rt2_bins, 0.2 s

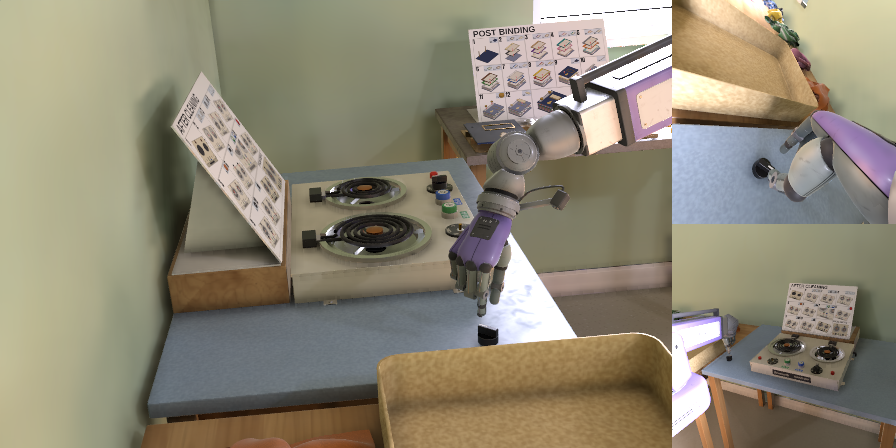R 568 283 68, 0 0 -100, 53 85 0, 11, tips 15 26 122, 16 68 122, 6 36 87, -8 32 78, -19 32 70. Base. Camera 662 1345 662, 11 -91 -39, -99 -9 -8

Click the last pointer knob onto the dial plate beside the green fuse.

0 127 128 114 128 128 130 224 128 128 128 128 128 128 128 128 128 128 128 128 128 128 128 128 128 128
